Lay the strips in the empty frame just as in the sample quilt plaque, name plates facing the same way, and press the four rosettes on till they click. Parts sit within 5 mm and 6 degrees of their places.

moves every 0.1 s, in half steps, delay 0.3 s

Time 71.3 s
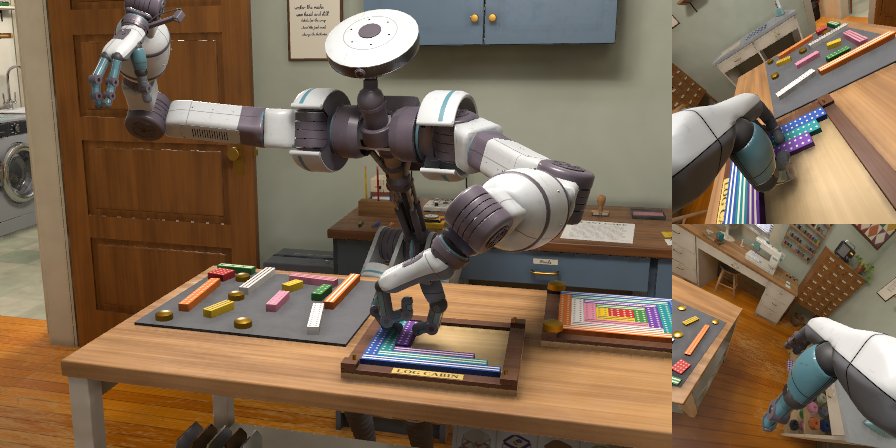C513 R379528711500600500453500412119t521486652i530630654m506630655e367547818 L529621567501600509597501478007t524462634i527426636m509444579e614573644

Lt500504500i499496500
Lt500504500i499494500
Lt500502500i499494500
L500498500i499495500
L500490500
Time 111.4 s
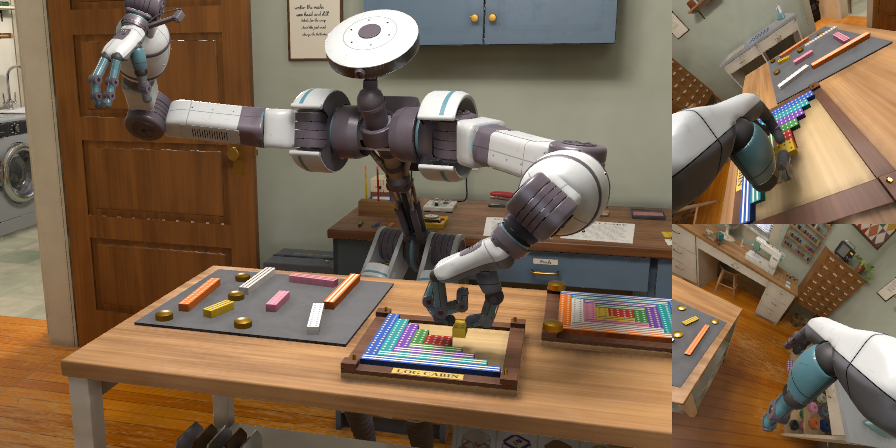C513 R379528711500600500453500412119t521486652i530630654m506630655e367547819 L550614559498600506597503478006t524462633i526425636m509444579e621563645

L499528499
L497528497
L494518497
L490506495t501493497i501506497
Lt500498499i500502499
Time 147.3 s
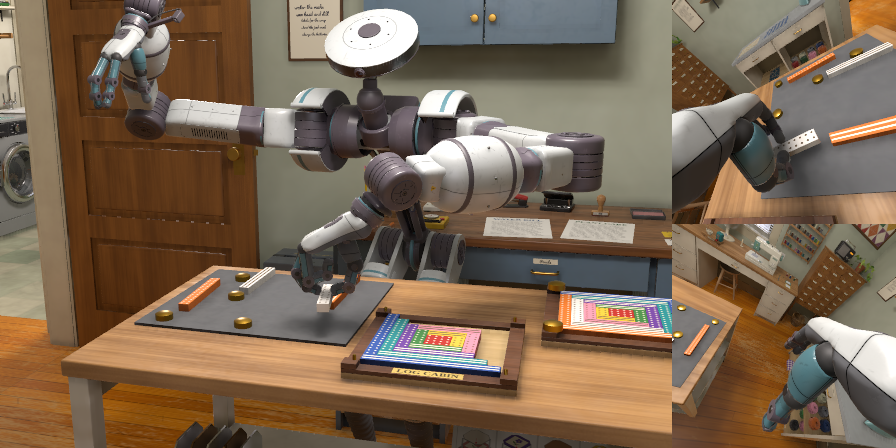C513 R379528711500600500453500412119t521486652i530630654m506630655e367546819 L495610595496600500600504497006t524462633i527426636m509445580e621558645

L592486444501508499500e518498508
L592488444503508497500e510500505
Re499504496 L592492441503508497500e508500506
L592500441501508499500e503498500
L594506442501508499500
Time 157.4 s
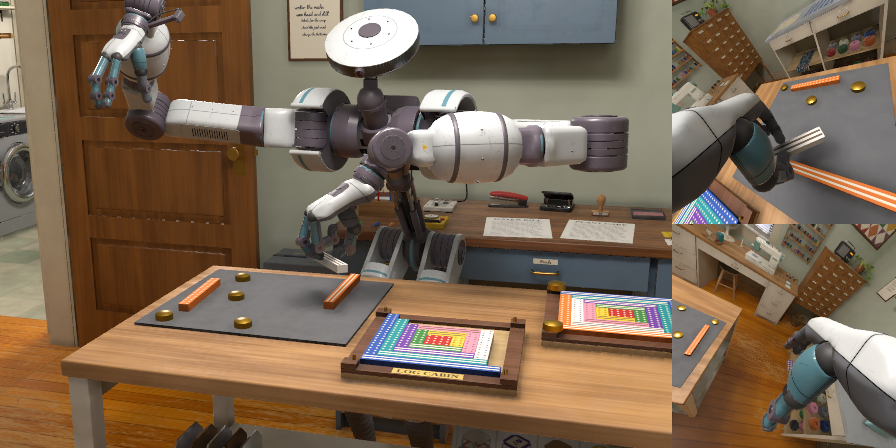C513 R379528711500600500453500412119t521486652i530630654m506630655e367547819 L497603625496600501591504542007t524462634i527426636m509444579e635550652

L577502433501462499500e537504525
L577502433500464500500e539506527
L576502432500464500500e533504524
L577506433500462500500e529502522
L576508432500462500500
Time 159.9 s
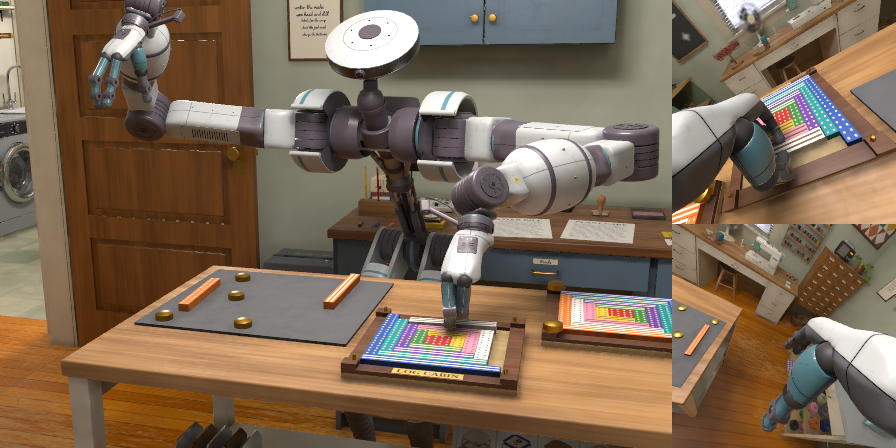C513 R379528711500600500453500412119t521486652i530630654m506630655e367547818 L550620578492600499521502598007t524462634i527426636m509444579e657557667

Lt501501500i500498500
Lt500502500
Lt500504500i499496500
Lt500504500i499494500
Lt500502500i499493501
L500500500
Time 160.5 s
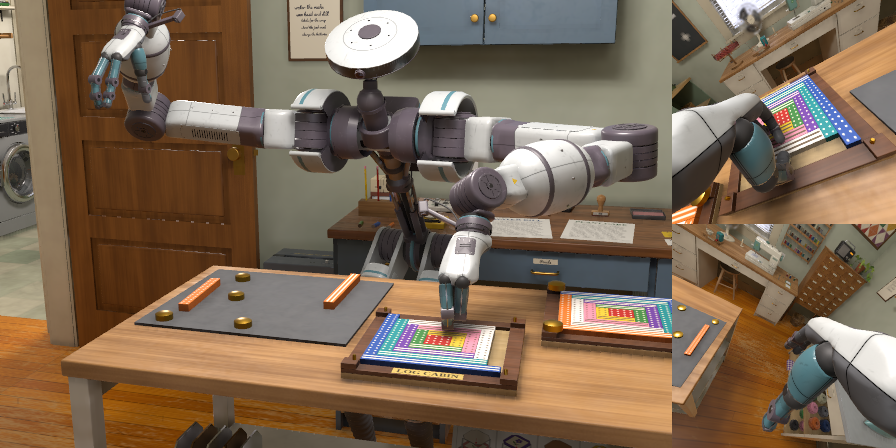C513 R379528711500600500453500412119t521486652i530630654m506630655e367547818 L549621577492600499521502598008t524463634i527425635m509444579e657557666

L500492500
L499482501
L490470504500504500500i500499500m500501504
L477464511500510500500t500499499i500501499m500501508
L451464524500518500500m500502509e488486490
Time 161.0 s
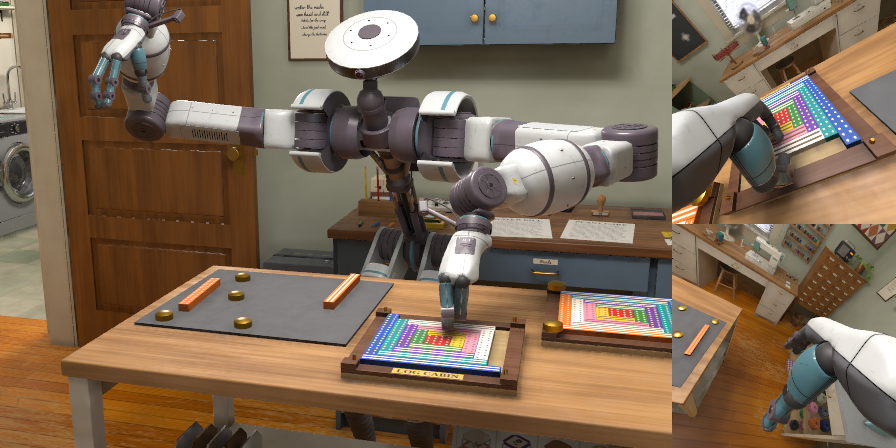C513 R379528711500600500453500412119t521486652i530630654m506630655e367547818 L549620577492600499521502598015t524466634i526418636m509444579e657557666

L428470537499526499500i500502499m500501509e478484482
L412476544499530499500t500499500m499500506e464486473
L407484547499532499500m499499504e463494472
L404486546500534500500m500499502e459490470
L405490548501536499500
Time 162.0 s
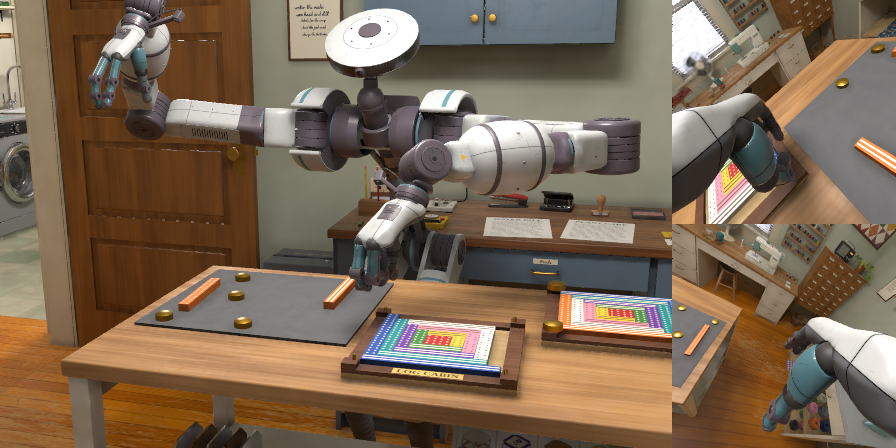C513 R379528711500600500453500412119t521486652i530630654m506630655e367547819 L514608595495600501561503579012t524465633i526419635m509446592e642552655

L405500548499536501500e434498471
L404498546499536501500e430494472
L405502548500534500500
L404502549499534501500
L405506548497534500500e421506478
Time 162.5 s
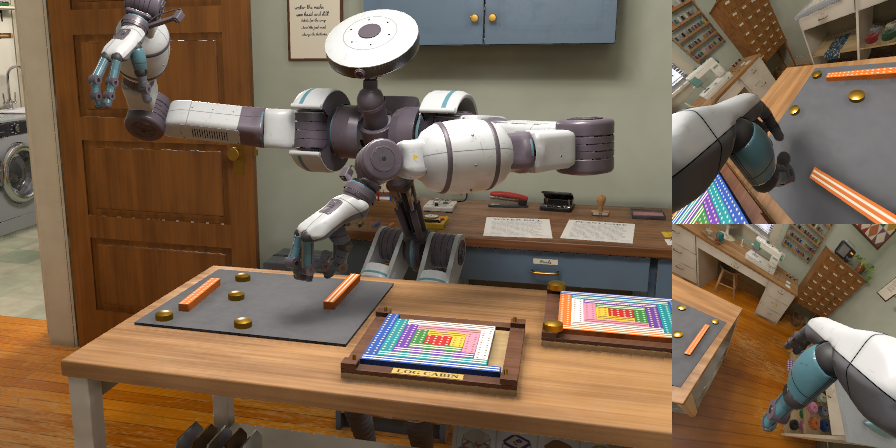C513 R379528711500600500453500412119t521486652i530630654m506630655e367547818 L488608608496600501583503556012t524464633i526419635m508446593e625550647

L405508548497534500500e416502480
L404506549499534501500e413506483
L404510549499534501500e413514486
L405514548500534500500e407520489
L405516548499534501500e403522493
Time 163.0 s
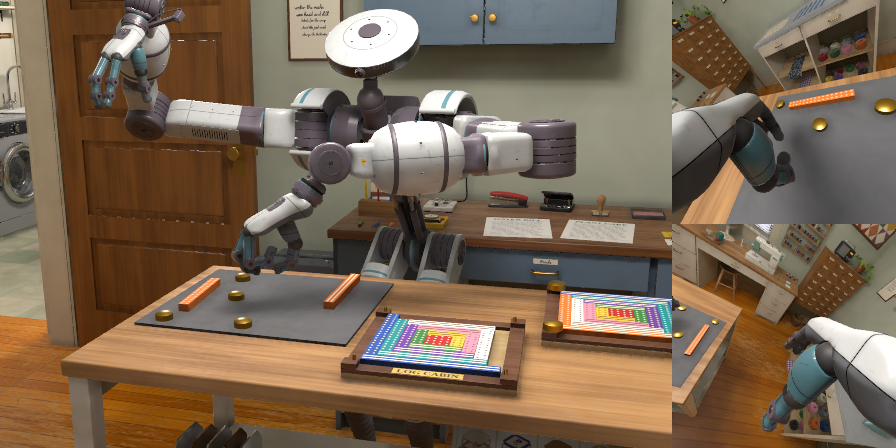C513 R379528711500600500453500412119t521486652i530630654m506630655e367546819 L463609621497600501596503527012t524464633i526419635m508446593e603551640

L408520545499534501500e404524497
L419526540499528501500e416526502
L437530532499522501500e432528503
L463528519499514501500
L486526508
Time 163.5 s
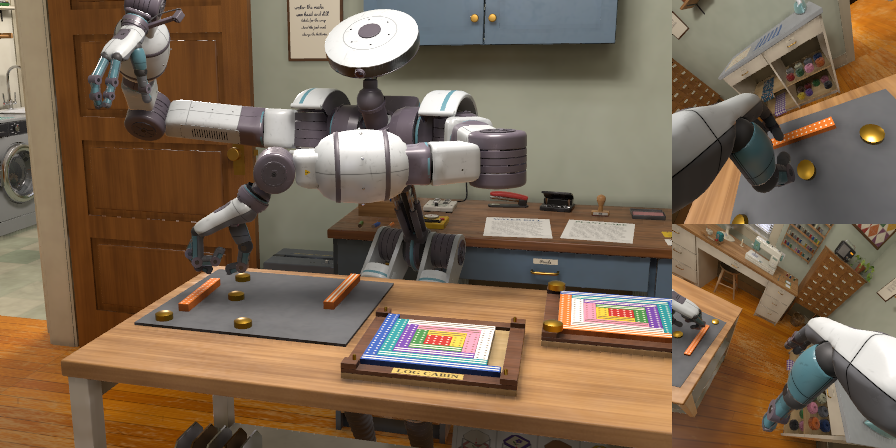C513 R379528711500600500453500412119t521486652i530630654m506630655e367547818 L437612633497600501600503495012t524464633i526419635m508446593e577555638

L497514503
hold
hold
hold
L501508499500502500500
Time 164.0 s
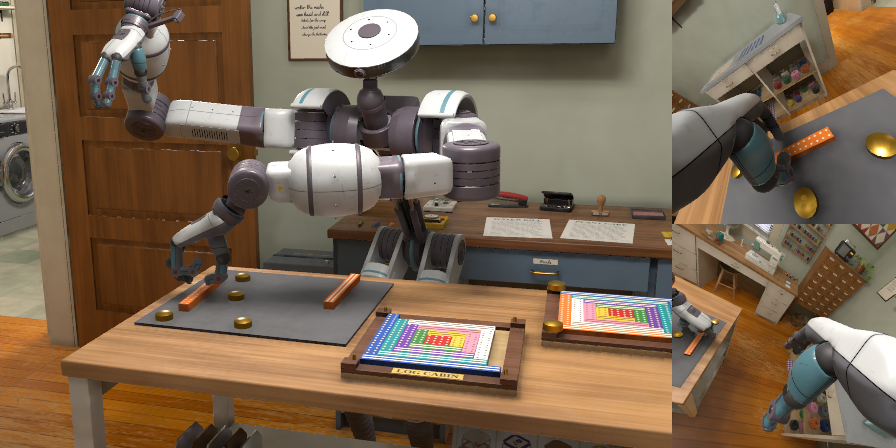C513 R379528711500600500453500412119t521486652i530630654m506630655e367547818 L428619638497600501599503484012t524464633i526419635m508446593e567561638

L503516500
L503518500
L501516499t500499500i500502500
L500512500t500496500i500505500
L500508500
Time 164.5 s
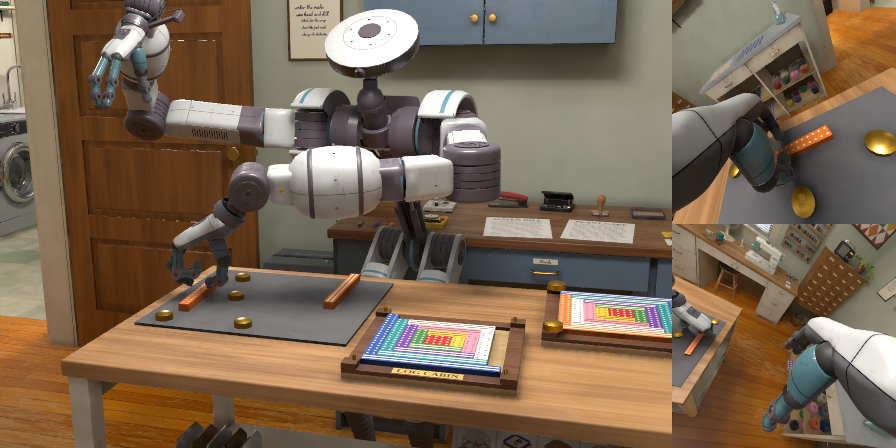C513 R379528711500600500453500412119t521486652i530630654m506630655e367547819 L428621638497600501598503483012t524464633i526419635m508446593e567562638

Lt500496500i500505500
Li500504500
Lt501500499i501503499
Lm500500498
Lt501497498i501505498m500500497
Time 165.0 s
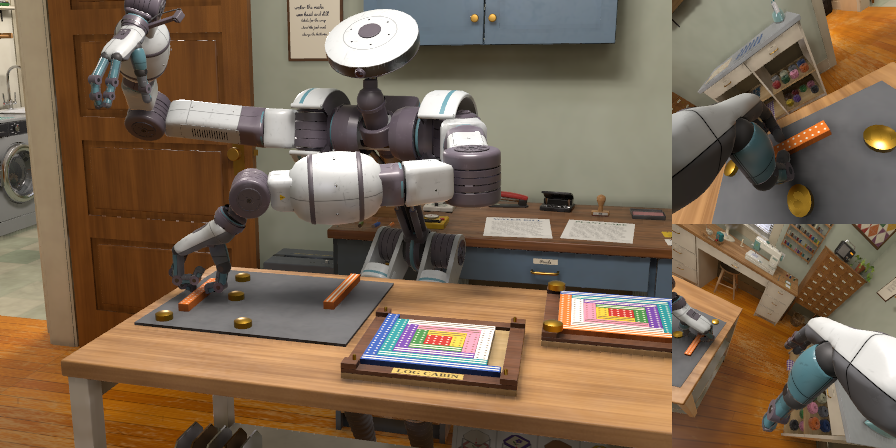C513 R379528711500600500453500412119t521486652i530630654m506630655e367547818 L428623638497600501598503483006t524461633i526424636m508446593e567563638

Lt500497499
Lt500496499m500500498
L500498500m500500498
L500494500t500495499i501505498m500500498
L500484500t500494498i501506497m500500497
L500476500t500493497i501507497e501482499
L506468497t501492497m500500497e507478499
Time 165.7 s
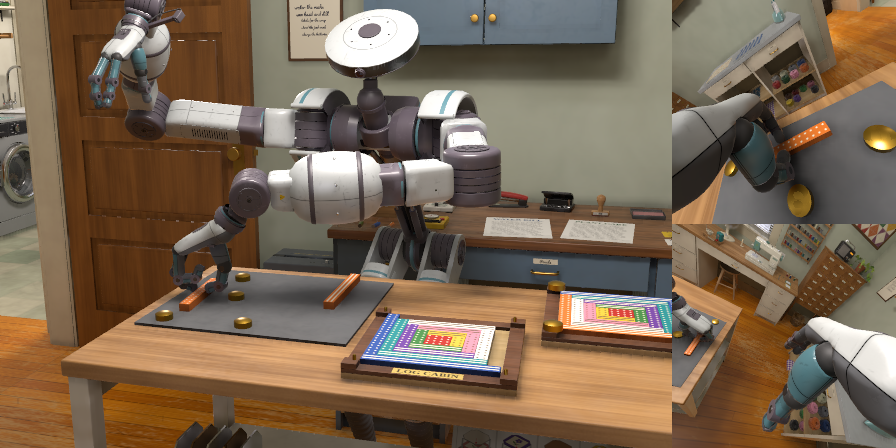C513 R379528711500600500453500412119t521486652i530630654m506630655e367547818 L428623638497600501598503483006t524462633i527425636m508446589e567563638

L516462491i501508497e516480499
L538456476i501508496m500500497e535482497
L563460462t501491496i501509496m500499497e557488496
L584466449t501490496i502509495m500499497e575494498
L591468442503502500500i502510495m500499497e581494501
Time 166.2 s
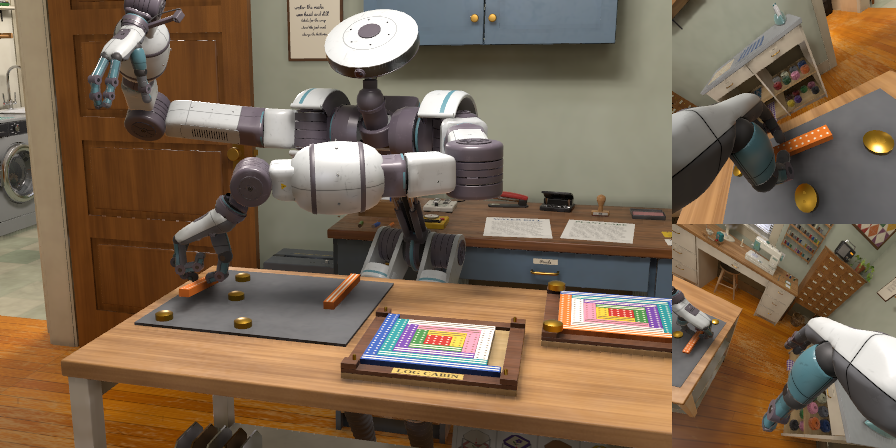C513 R379528711500600500453500412119t521486652i530630654m506630655e367547819 L430617637497600500598503483006t524462633i527425636m508446585e569559638

L594476442i502509495m500500497e574500502
L594482442t501491496e573502505
L592484441i501509496m500500498e573500508
L595486441501502499500e569502509
L595488441i501508496e562504510
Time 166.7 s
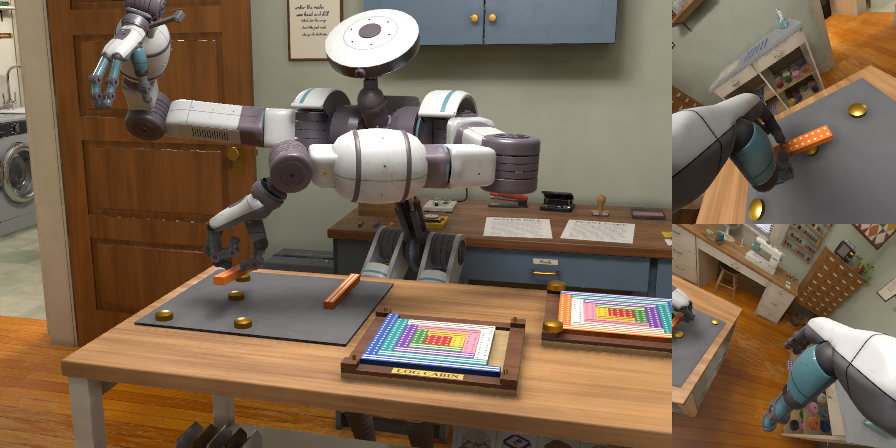C513 R379528711500600500453500412119t521486652i530630654m506630655e367547818 L451608624496600501598504482006t524462634i527426636m508445581e588558638

L595490441e562502513
L595490441501500499500e556502513
L595494441e555506514
L594496442501502499500e549502514
L594496439501502499500e542498513
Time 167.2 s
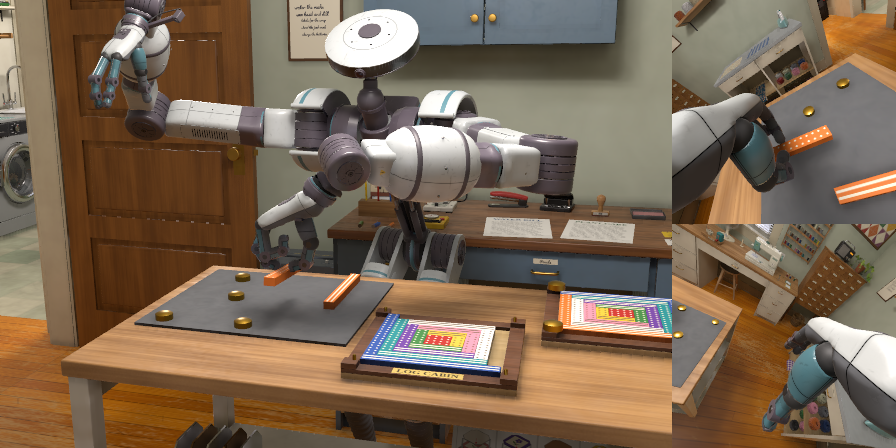C513 R379528711500600500453500412119t521486652i530630654m506630655e367547819 L476604609496600502598504481006t524462634i527426636m508445579e607558641

L594496439e541500514
L595498441501500499500t501492497e536500512
L595498441
L595500441501502499500
L595502441
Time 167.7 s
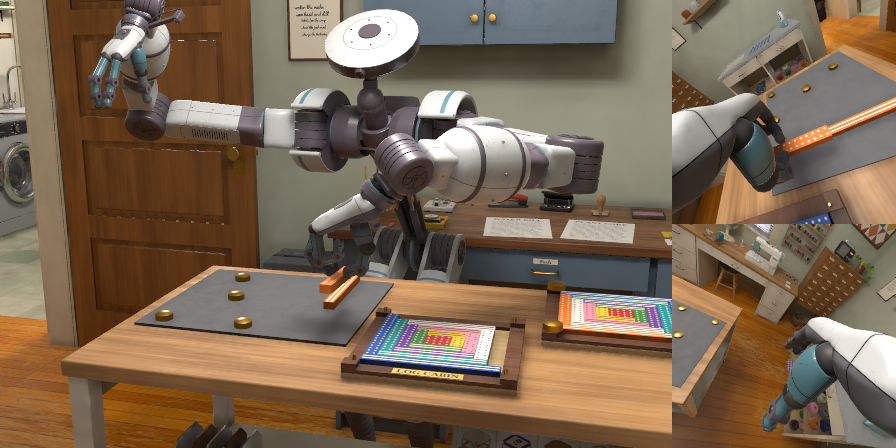C513 R379528711500600500453500412119t521486652i530630654m506630655e367547818 L502603593496600503598504480006t524462634i527426636m508445579e620559645

L595504441e517500506
L594506439500500497500e514492506
L594506439e507492502
L595510441501502499500e499500499
L594512442501502499500e493504498
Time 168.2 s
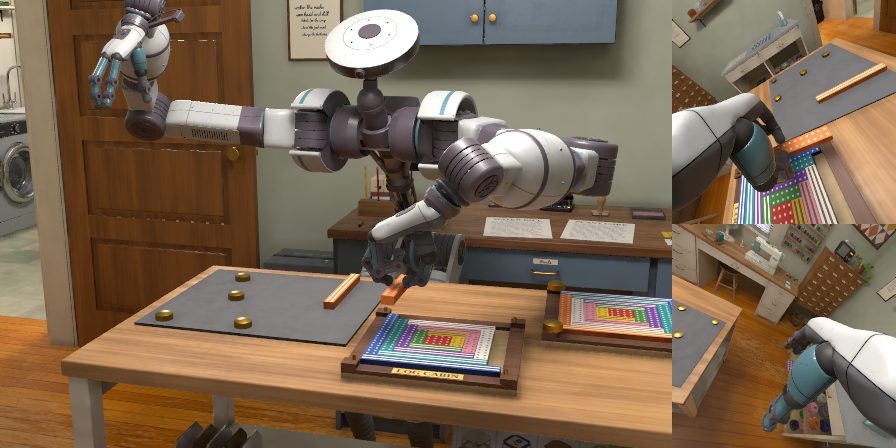C513 R379528711500600500453500412119t521486652i530630654m506630655e367547818 L528603578496600504598504479006t524462634i527426636m508445579e628561648

L592520441e486504494
L590526443500500497500e482506492
L574532453e478506488
L552536465
L528534480
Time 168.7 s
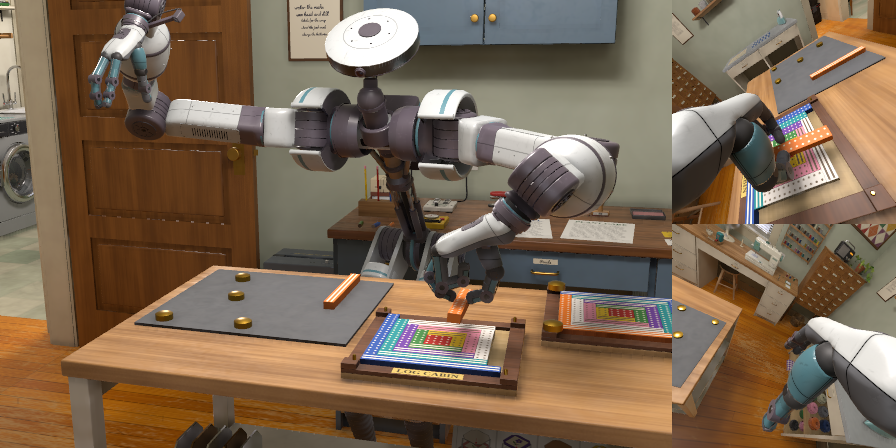C513 R379528711500600500453500412119t521486652i530630654m506630655e367546819 L553606562496600505597505478006t524462634i527426636m508445579e628561648

L510524493500500497500
L501512499
hold
hold
L499500501
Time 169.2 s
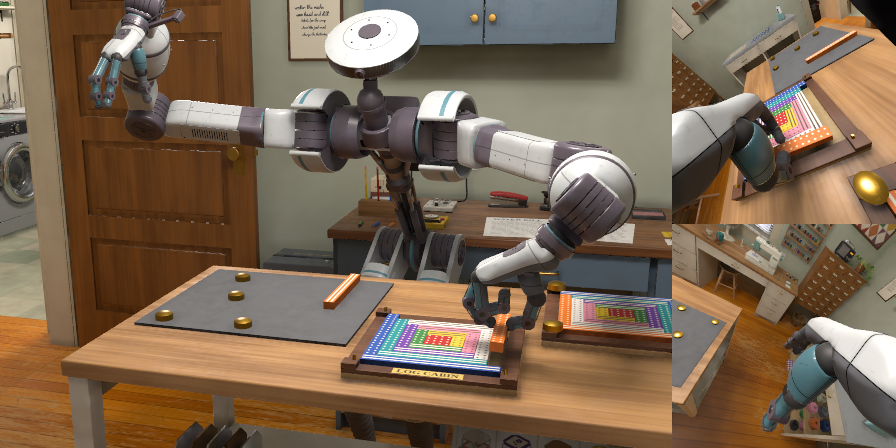C513 R379528711500600500453500412119t521486652i530630654m506630655e367547818 L566614554497600506597504478006t524462634i527426636m509445579e624563646

hold
L500502500
L499508499507500496500
L497516497512498492500
L496522496510498493500
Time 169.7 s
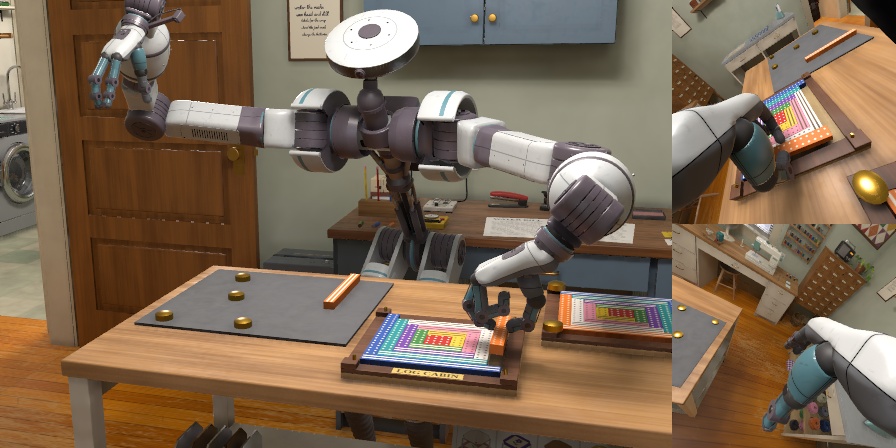C513 R379528711500600500453500412119t521486652i530630654m506630655e367547818 L566615555498600506598503478006t524462634i527426636m508445579e624563646

L499522499
L496514498
L493504496t501493497i501506497
L492504497t500498499i500502499
L496510498t500501500i500499500
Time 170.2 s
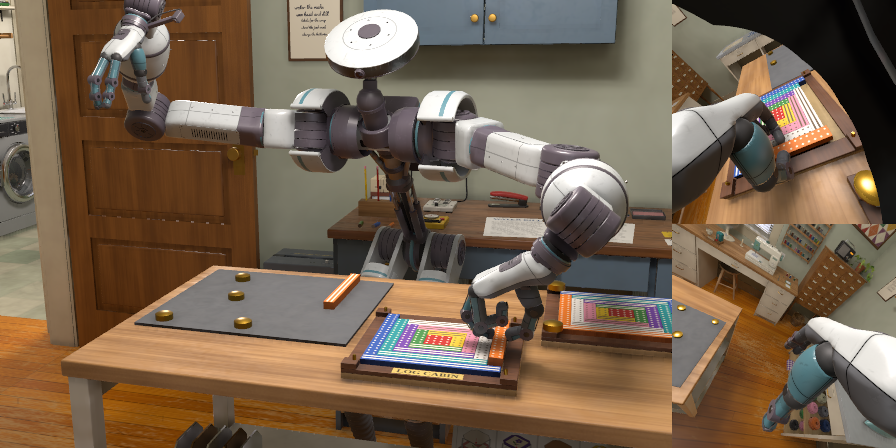C513 R379528711500600500453500412119t521486652i530630654m506630655e367547818 L566619554502599513598501479006t524462634i527426636m509445579e617565644

hold
Lt500501500i500498500
Lt500502500
Lt500504500i499496500
Li499495500
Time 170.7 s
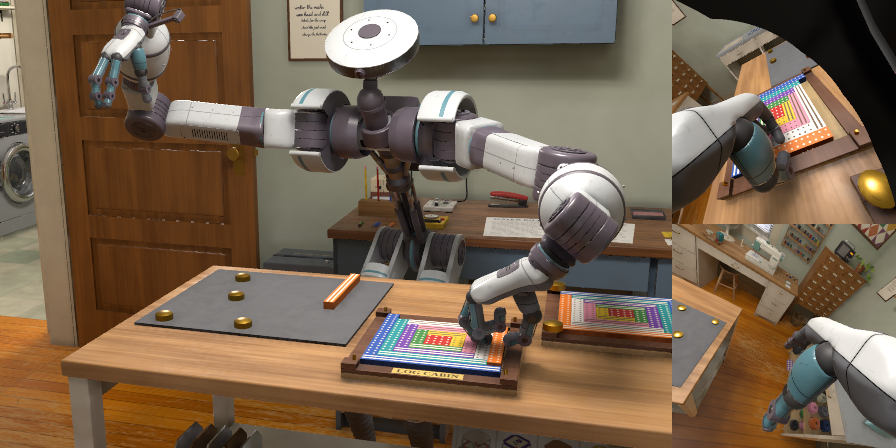C513 R379528711500600500453500412119t521486652i530630654m506630655e367547818 L565621554502599512598501479007t524463634i527426635m509445579e615565643

Lt500502500i499495500m500501502
L500500500t500499500m500501505
L500490500t500499500
L499480501i500499500
L493468510m500500505
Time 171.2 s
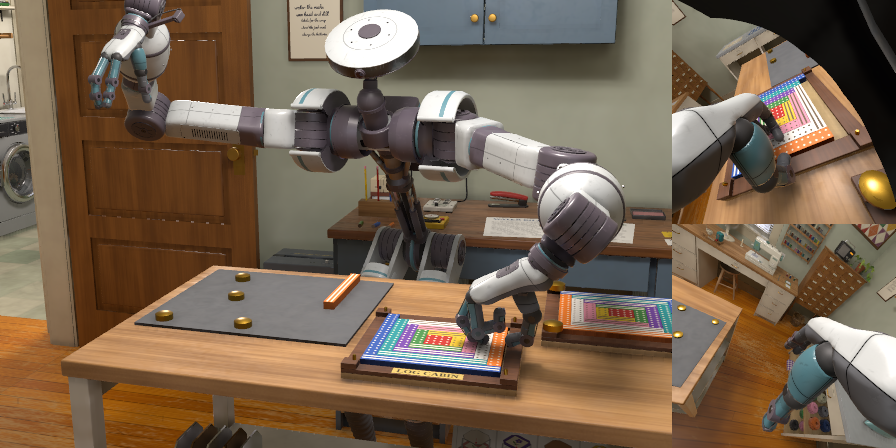C513 R379528711500600500453500412119t521486652i530630654m506630655e367547818 L565621554502599512598501479014t524466634i526420635m509445579e615565643

L485462522499500501500t500499500m500500506e534480510
L469462546m500500507
L454468568499500501500i500501500m500500505
L442476584497502503500
L438482591497502503500m500500502e565496532
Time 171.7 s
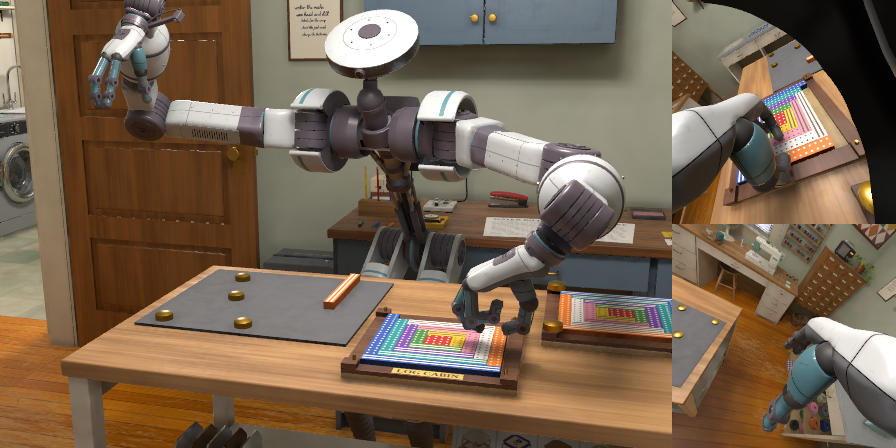C513 R379528711500600500453500412119t521486652i530630654m506630655e367547818 L563615556502599512598501479013t524465634i526419636m508446587e619563645

L435488594497502503500e554498529
L433490595498500504500e543500523
L433496595498500504500e539500521
L433498595498502504500e529500516
L435500594498502504500e519504512
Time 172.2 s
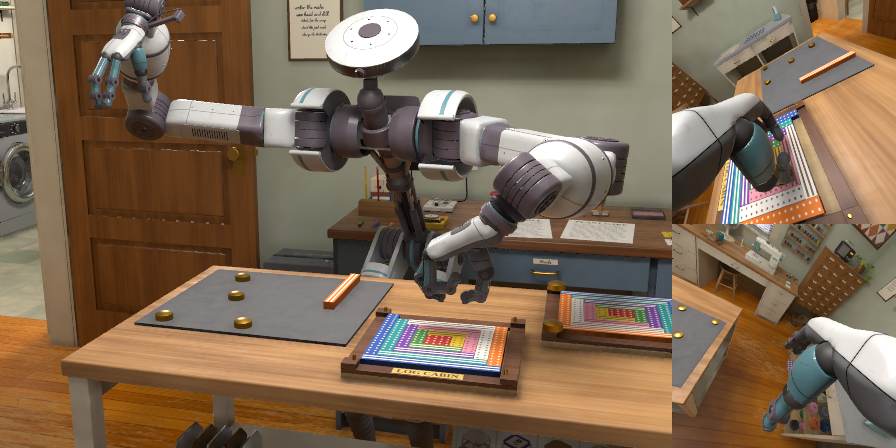C513 R379528711500600500453500412119t521486652i530630654m506630655e367547819 L548609577501600508598500478012t524465634i526419636m508446592e636561652

L433498593498502504500e514500509
L435506594498502504500e507502504
L432508594e506500503
L433510593497500503500
L433512593497502503500
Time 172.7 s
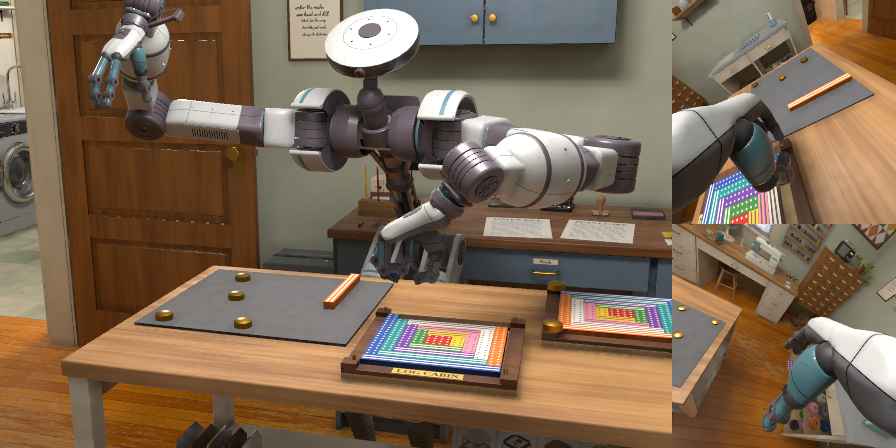C513 R379528711500600500453500412119t521486652i530630654m506630655e367547818 L530608601500600505597501477012t524464634i526419636m508446593e643561656

L433516593498502504500
L436522590498502504500e482502490
L447528578
L457532562499500501500
L473534539
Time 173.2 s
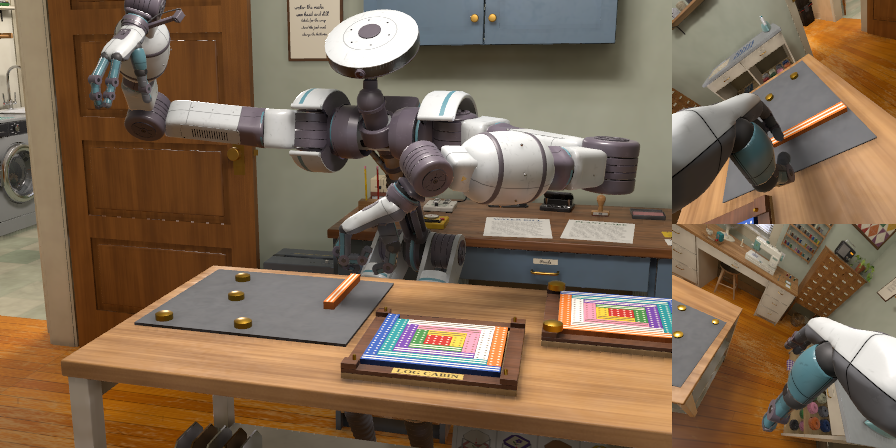C513 R379528711500600500453500412119t521486652i530630654m506630655e367547818 L512611626498600502597502476012t524464634i526419636m508446593e642562655

L488528517500500503500
L497516503
hold
hold
hold
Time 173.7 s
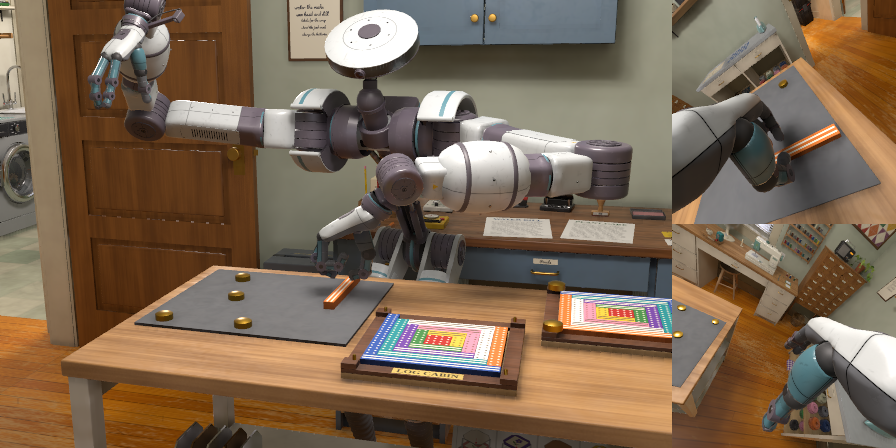C513 R379528711500600500453500412119t521486652i530630654m506630655e367547818 L502618640497600501597503475012t524464634i526419636m508446593e638564653

L500508500
L500516500
L500520500
L499516499t500499500i500502500
L499510499t500496500i500505500
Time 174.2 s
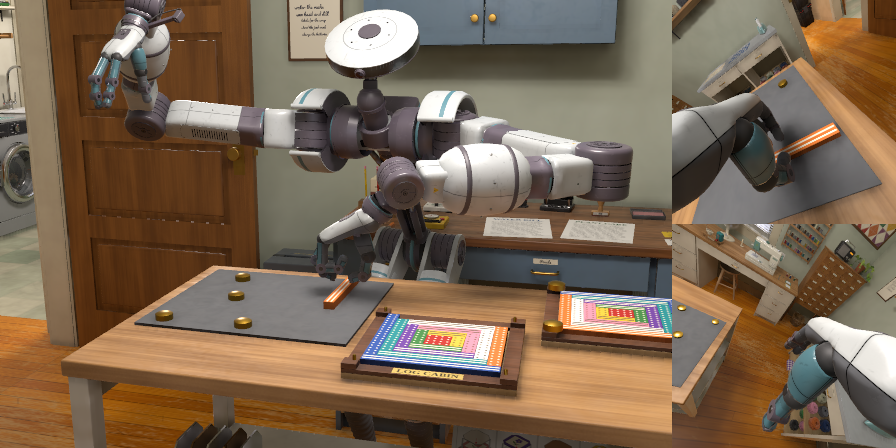C513 R379528711500600500453500412119t521486652i530630654m506630655e367547818 L502620640496600501597504475012t524464634i526419636m508446593e638565653

L500506500
Li501505500
Lt500498500
Lt501499498i501504498m500500499
Lm500500498
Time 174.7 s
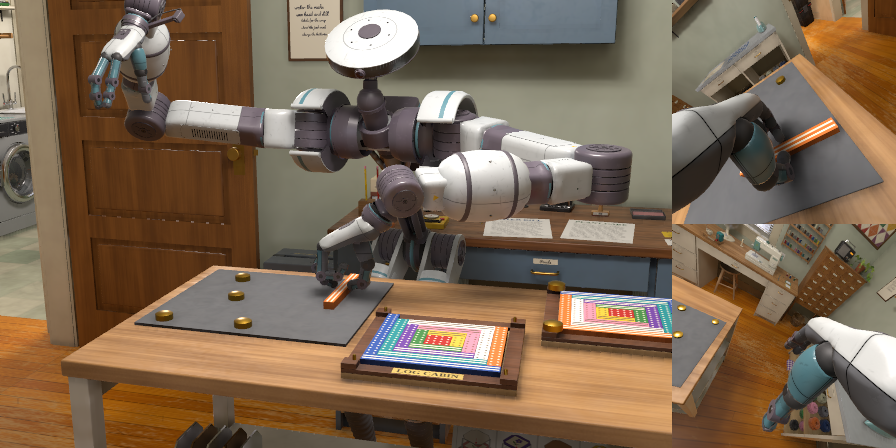C513 R379528711500600500453500412119t521486652i530630654m506630655e367547818 L502623640496600501597504475007t524462634i526423636m508446593e638566653

Lt501497498i501505498m500500497
Lm500500497
Lt500496499
L500498500t500495498i500505498m500500498
L500494500t500494498i500506497m500500497
L500486500i501507497
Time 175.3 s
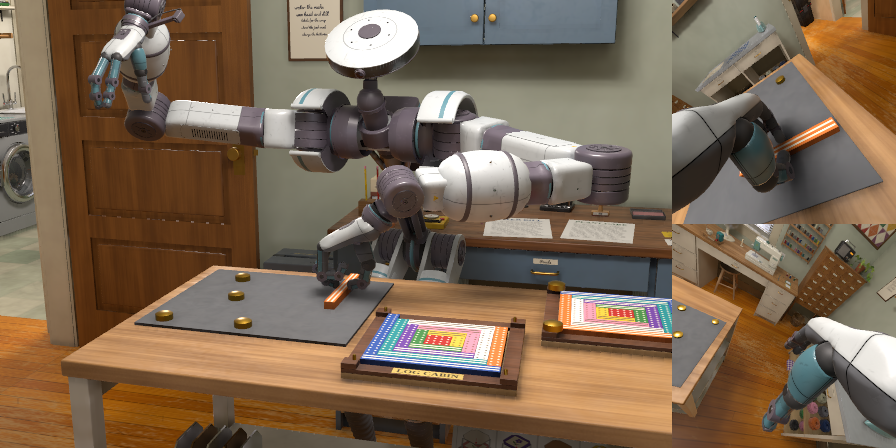C513 R379528711500600500453500412119t521486652i530630654m506630655e367547818 L502623640496600501597504475006t524462633i527425635m509446590e638566653

L501476499t501493498m500500497
L503466497500498500500t501492497i502508497e500482500
L506460492500494500500m500499497e506480503
L518456481501484499500t501490496i501509496m500499497e517478509
L528454468501474499500t501489496m500500497
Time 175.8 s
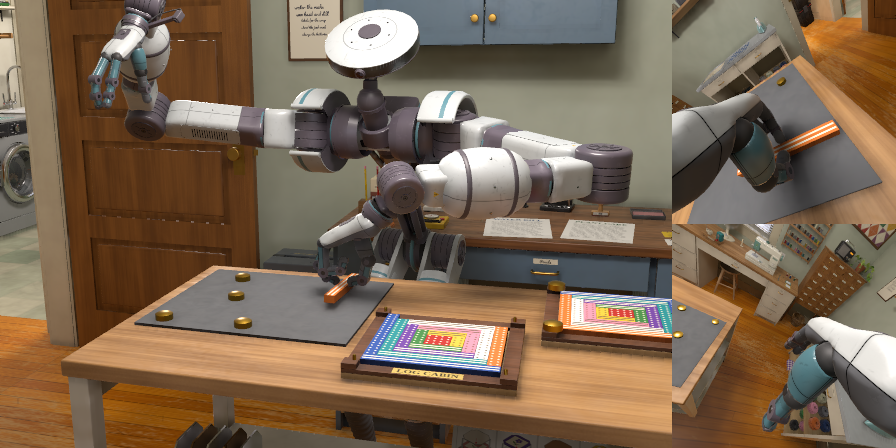C513 R379528711500600500453500412119t521486652i530630654m506630655e367547818 L502621640496600501597504475006t524462634i527426636m509446586e638565653

L537460460500468500500t501490496i501510495m500500497
L540466455500464500500i502509495m500500497
L541476456501464501500t501491496i501508496m500499497
L540482455501464501500
L540486455500464500500t501492497
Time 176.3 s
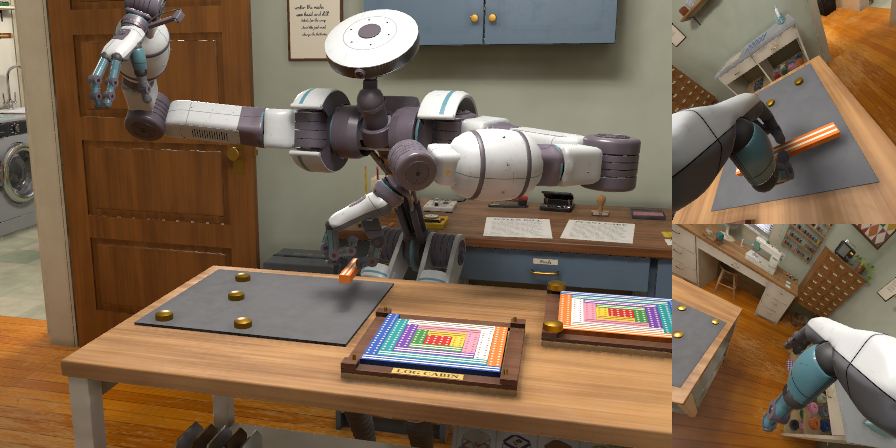C513 R379528711500600500453500412119t521486652i530630654m506630655e367547818 L508609633497600501600503493006t524462634i527426636m509445582e644560657

L540486455501462499500i501507496e528488521
L540488455500462500500e529486522
L540490455500464500500i501507497
L542492455500464500500
L541494453500464500500
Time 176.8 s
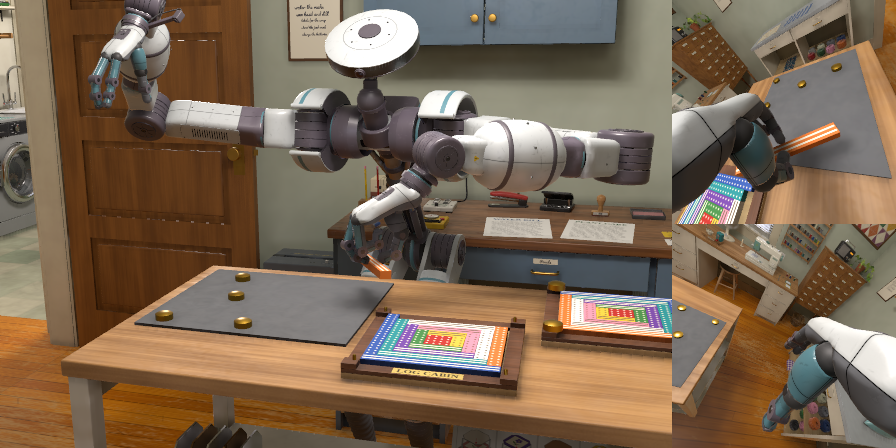C513 R379528711500600500453500412119t521486652i530630654m506630655e367547818 L519604621496600501596503527007t524462634i527426636m509444579e653558663

L540496455500464500500
L540498455500464500500
L540500455500462500500
L540500455500462500500t501493497
L540502455500464500500
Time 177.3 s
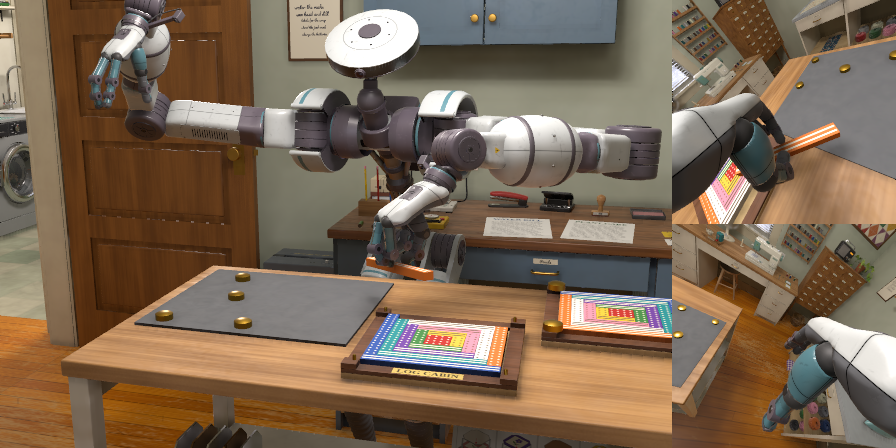C513 R379528711500600500453500412119t521486652i530630654m506630655e367547818 L530602609495600501582503557007t524462634i527426636m509444579e658557668

L540506455500464500500e510494507
L540510455499464501500i501506497
L540510455499464501500
L541518456500462500500
L538524456500464500500
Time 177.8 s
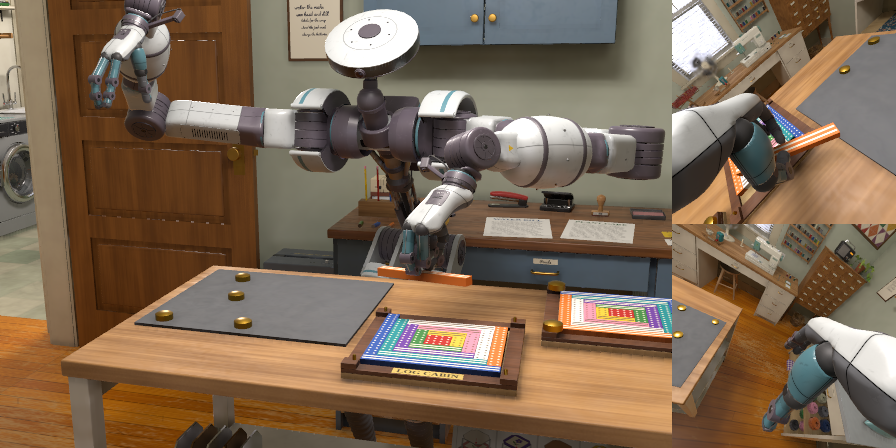C513 R379528711500600500453500412119t521486652i530630654m506630655e367547818 L540603597495600500558503582007t524462634i527426636m509444579e661557670

L532536461499470499500
L525542471499478499500
L513538485500486500500
L504526496
L500512500
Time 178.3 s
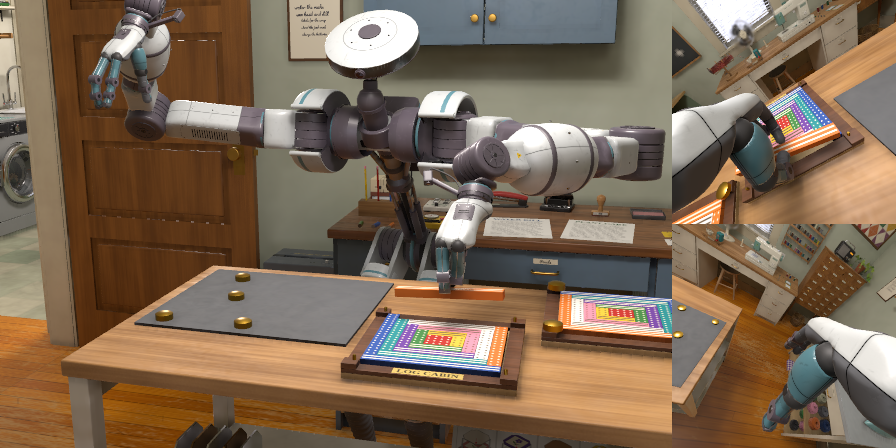C513 R379528711500600500453500412119t521486652i530630654m506630655e367547818 L551609585494600498529503596007t524462634i527426636m509444579e661558670

hold
L499500501
hold
hold
hold
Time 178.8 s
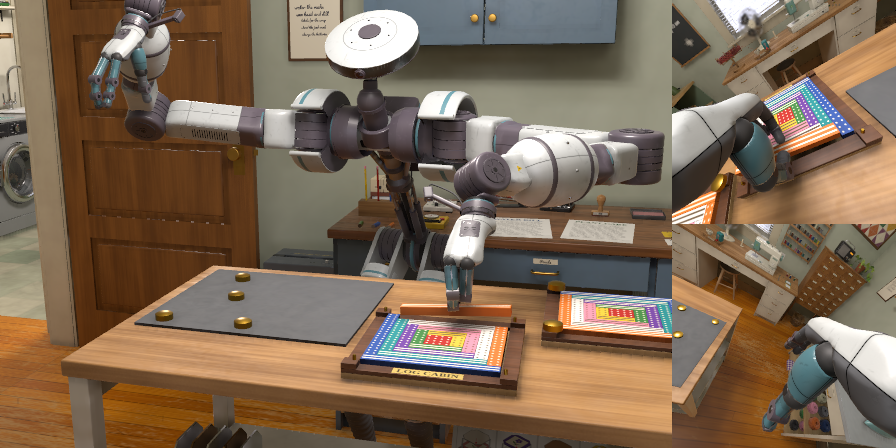C513 R379528711500600500453500412119t521486652i530630654m506630655e367547818 L553615583494600498523503597007t524462634i527426636m509444579e661560670

L500504500501498501500
L501510499504496502500
L501516499
L500518500
L496512501501500501500
L493504501
L496504501501500504500
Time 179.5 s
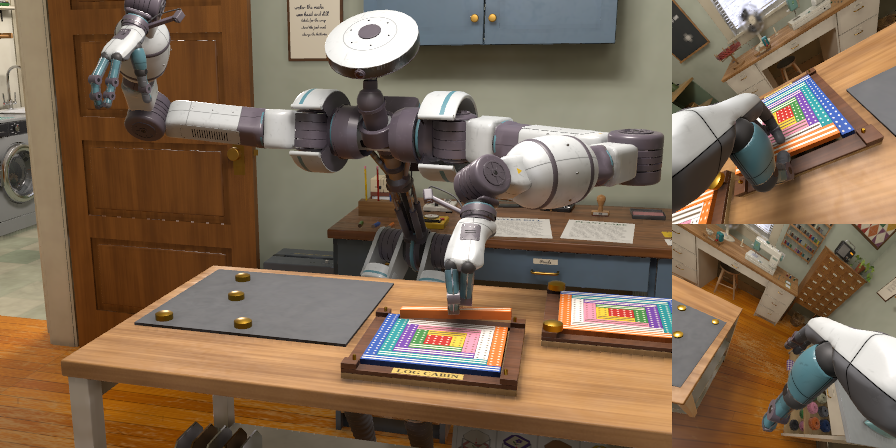C513 R379528711500600500453500412119t521486652i530630654m506630655e367547818 L553616583493600500521502598007t524462634i527426636m509444579e661560670

L500508500501500507500
L499508496501500507500
L496504493
L496504496
L499506499t501495498i501505497
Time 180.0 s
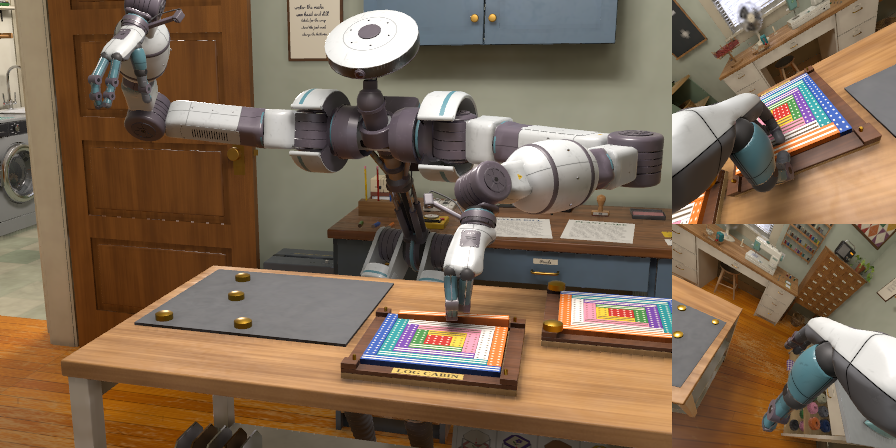C513 R379528711500600500453500412119t521486652i530630654m506630655e367547818 L552619583490600501521501598007t524462634i527426636m509444579e661561670

L499508499t500498499i500502499e499492499
Lt501500500i500499500e499492499
Lt500501500
L500502500i500498500
Lt500502500i500498500
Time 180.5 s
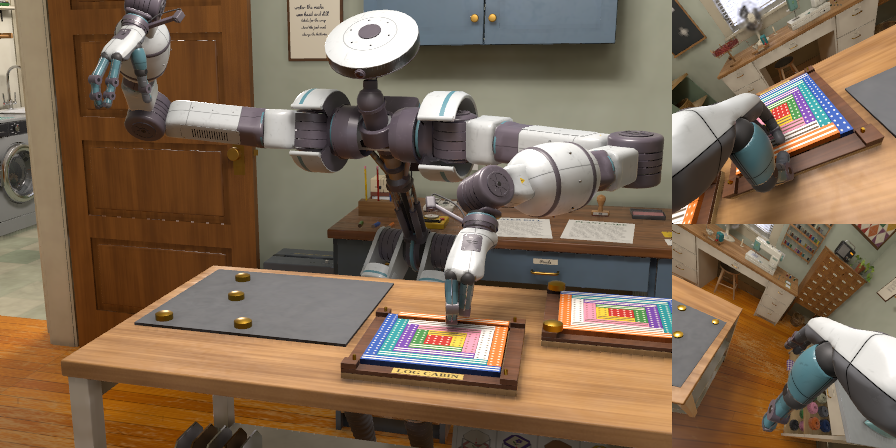C513 R379528711500600500453500412119t521486652i530630654m506630655e367547818 L552621582489599501521501598007t523462634i527426636m509444579e661561670

Lt500504500i499496500
Li499492500m500501504
Lt501501500m500500507
L500500500i499494499m500500507
L500492500t500502499i499494499m500500507
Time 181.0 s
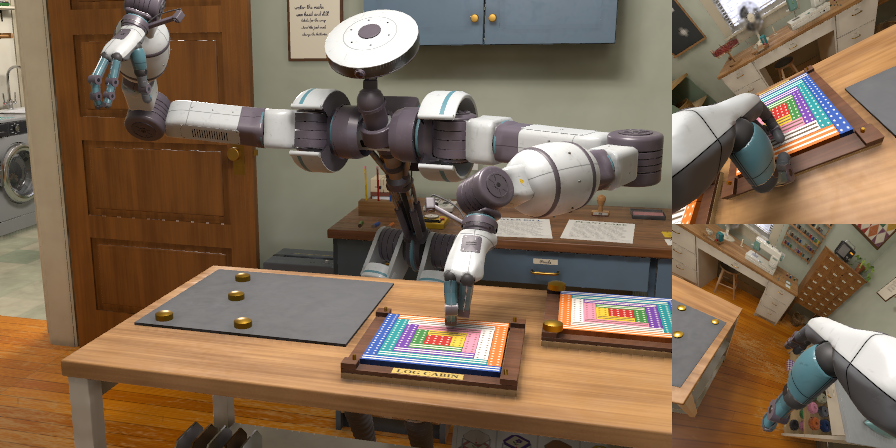C513 R379528711500600500453500412119t521486652i530630654m506630655e367547818 L551621582489599501521501598012t523465634i526423636m509444579e661560670

L499480501t500506500i499493499m500501506
L493468507500502500500i499495500m500501506
L481464515501504499500t500504500i500498500
L459466533500508497500
L438468550500514497500i500501500
